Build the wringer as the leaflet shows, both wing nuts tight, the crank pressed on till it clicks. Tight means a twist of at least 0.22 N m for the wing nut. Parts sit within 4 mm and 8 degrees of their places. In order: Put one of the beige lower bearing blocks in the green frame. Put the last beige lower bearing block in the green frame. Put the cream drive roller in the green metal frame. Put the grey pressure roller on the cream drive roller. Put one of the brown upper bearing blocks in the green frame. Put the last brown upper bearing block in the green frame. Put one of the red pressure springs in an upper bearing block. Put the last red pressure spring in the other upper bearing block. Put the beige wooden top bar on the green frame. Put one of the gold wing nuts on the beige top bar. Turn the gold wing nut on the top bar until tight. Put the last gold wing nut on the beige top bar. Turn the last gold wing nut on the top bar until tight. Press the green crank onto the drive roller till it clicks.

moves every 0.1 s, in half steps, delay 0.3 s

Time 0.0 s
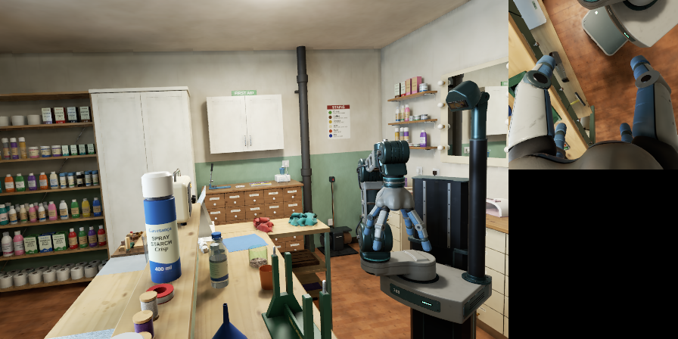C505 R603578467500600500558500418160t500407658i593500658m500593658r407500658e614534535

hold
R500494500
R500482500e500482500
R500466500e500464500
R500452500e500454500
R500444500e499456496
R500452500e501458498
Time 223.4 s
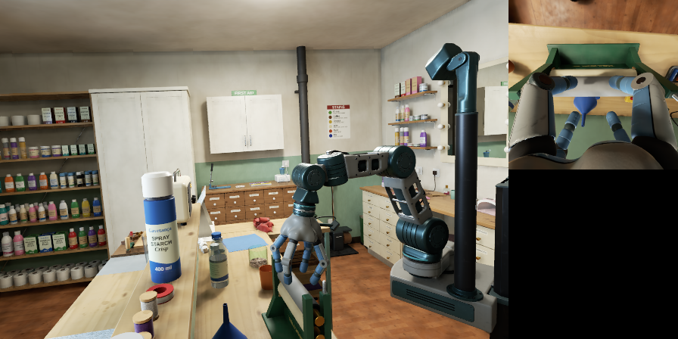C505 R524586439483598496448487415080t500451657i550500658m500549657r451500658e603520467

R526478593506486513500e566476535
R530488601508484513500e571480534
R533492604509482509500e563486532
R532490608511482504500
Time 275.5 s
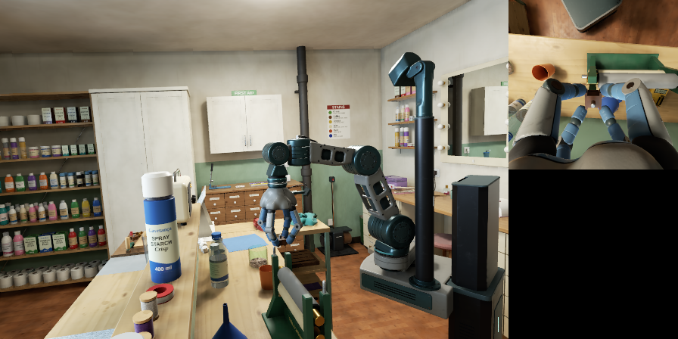C505 R516573469500600500448500414040t500470657i530500657m500530657r470500657e585519486

Ri489502496r510502497e487496525
Ri489502496r510502497e484496530
Ri489502496r510502496e478496541
Ri489502496r510502496e471496554
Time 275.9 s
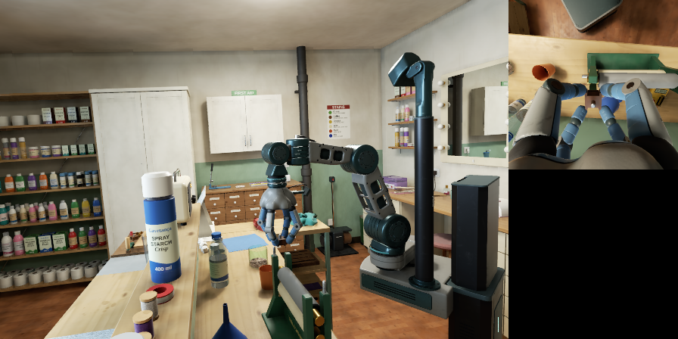C505 R516573469500600500448500414040t500470657i530500657m500530657r470500657e585518488

Ri489502496r510502496e477496545
Ri489502496r510502496e486498535
Ri489502496r510502496e487498534
Ri489502496r510502496e489500532
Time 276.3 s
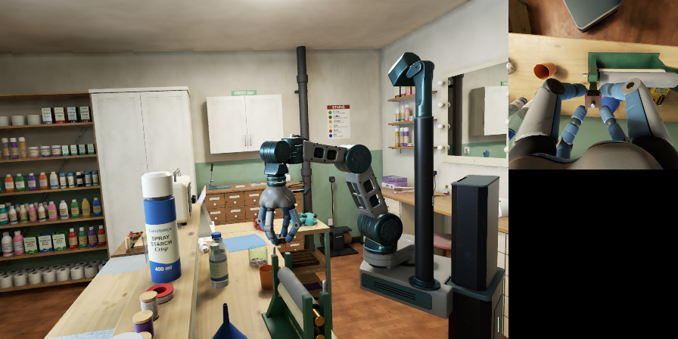C505 R516572469500600501448501414040t500470657i530500657m500530657r470500657e581518494

Ri489502496r510502496e492500531
Ri489502496r510502496e494500525
Ri489502496r510502496e495500521
Ri489502496r510502496e497502520
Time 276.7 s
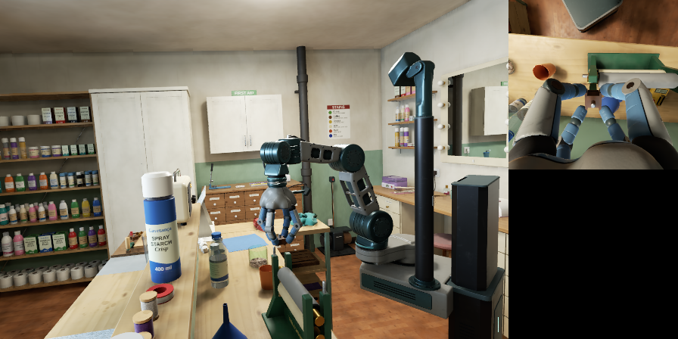C505 R516573469500600501448501414040t500470657i530500657m500530657r470500657e578517500

Ri489502496r510502496e498504518
Ri489502496r510502496e496504518
Ri489502496r510502496e492508523
R499502502i489502496r510502497
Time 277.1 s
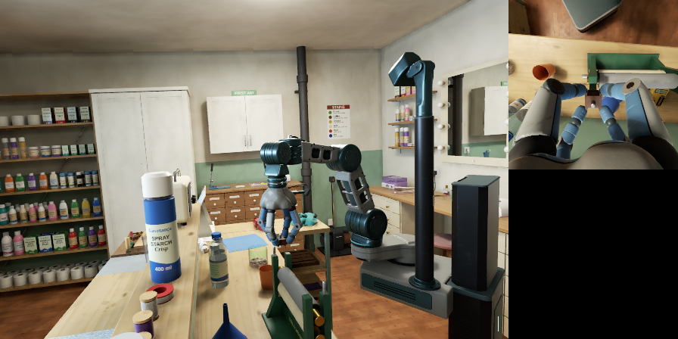C505 R516573469500600500448500414040t500470657i530500657m500530657r470500657e577517505

R502506507i489502496r510502497e490508522
R500512500i489502496r510502496e486510523
R500520500i489502496r510502496e486514523
R501526504i489502496r510502496e496506513
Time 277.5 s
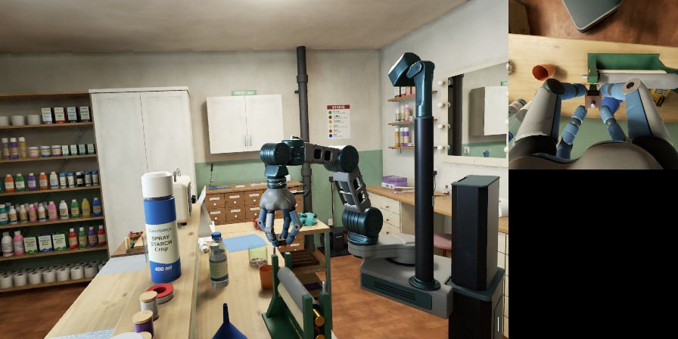C505 R516574469500600500448500414040t500470657i530500657m500530657r470500657e576518508

R502528501i489502496r510502496e505498504
R503524497i489502496r510502496
R500522500i489502496r510502496
R499522502i489502496r510502496
